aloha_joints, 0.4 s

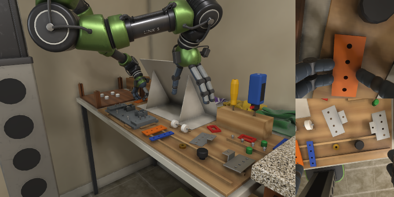R joints 27 -20 121 38 -110 74, 328 -274 205, 9 -4 -100, -3 -100 4, 126, tips 0 -75 146, 12 74 147, -12 74 147. L joints 22 21 41 42 -76 63, 517 315 14, 0 -2 -100, 18 -98 2, 29, tips 0 24 129, 12 -22 131, -12 -22 130. Torso joints 845. Base. Camera -106 -692 366, 53 80 -28, 82 -57 -5
[0.379, 0.366, 0.718, 0.728, -1.328, 1.103, 0.23, 0.000, 0.024, 0.129, 0.012, -0.022, 0.131, -0.012, -0.022, 0.130, 0.472, -0.346, 2.110, 0.670, -1.921, 1.286, 1.00, 0.000, -0.075, 0.146, 0.012, 0.074, 0.147, -0.012, 0.074, 0.147, 0.845, 0.000, 0.000, 0.000]

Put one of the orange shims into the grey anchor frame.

[0.394, 0.058, 1.266, 0.687, -1.562, 1.199, 0.11, 0.000, 0.018, 0.127, 0.012, -0.018, 0.129, -0.012, -0.018, 0.129, 0.474, -0.347, 2.111, 0.671, -1.922, 1.284, 1.00, 0.000, -0.075, 0.146, 0.012, 0.074, 0.147, -0.012, 0.074, 0.147, 0.845, 0.000, 0.000, 0.000]
